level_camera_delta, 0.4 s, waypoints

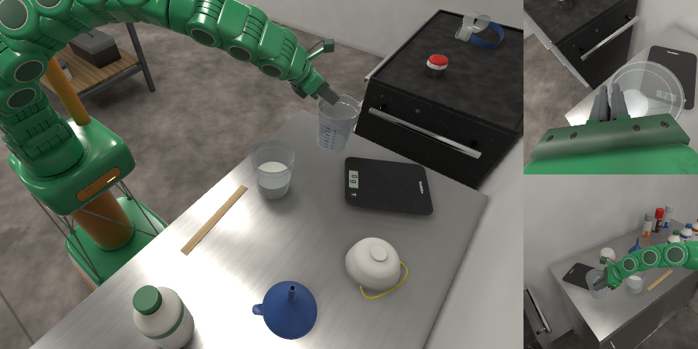R 178 507 690, 71 69 15, 28 -8 -96, 9. Camera 1575, -2 77 64, 100 2 0

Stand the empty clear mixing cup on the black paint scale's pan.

R619496399501511499497
